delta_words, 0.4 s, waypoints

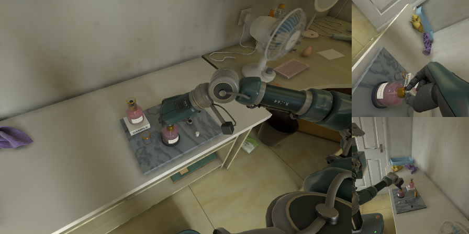R -20 434 332, -22 91 34, -93 -9 -37, 0, tips 11 37 123, 16 58 125, 6 44 75, -10 40 66, -22 39 60. Camera 542, 0 77 64, 100 0 0

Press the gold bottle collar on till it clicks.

R right 1 down 12 near 1 tipnear 1 tipright 1 open 3t508496502i500501500m499500500r500500500l500500500
